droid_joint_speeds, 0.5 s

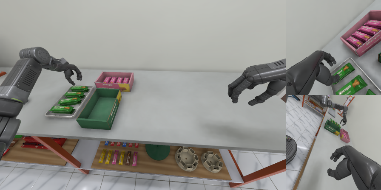R joints 85 61 -33 98 110 -99 -30, 472 -294 976, 2 4 -100, 31 95 4, 31, tips 15 24 125, 24 70 125, 6 70 125, -10 40 66, -21 39 59. L joints 89 42 -40 50 61 -73 -11, 717 447 862, 3 0 -100, -99 11 -3, 36, tips 15 -21 124, 24 -72 126, 6 -73 125, -10 -40 66, -21 -40 59. Torso joints 140. Base. Head 4 28. Camera 204 6 1220, 75 6 -66, 7 -100 -2

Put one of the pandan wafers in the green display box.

[0.00, 0.00, 0.00, 0.00, 0.00, 0.00, 0.00, 0.67, 0.000, 0.000, 0.000, 0.000, 0.000, 0.000, 0.000, 0.000, 0.000, 0.000, 0.000, 0.000, 0.000, 0.000, 0.000, -0.16, 0.02, 0.01, 0.07, -0.04, 0.12, 0.10, 0.58, 0.000, 0.000, 0.000, 0.000, 0.000, 0.000, 0.000, 0.000, 0.000, 0.000, 0.000, 0.000, 0.000, 0.000, 0.000, 0.000, 0.000, 0.000, 0.000, 0.00, 0.00]
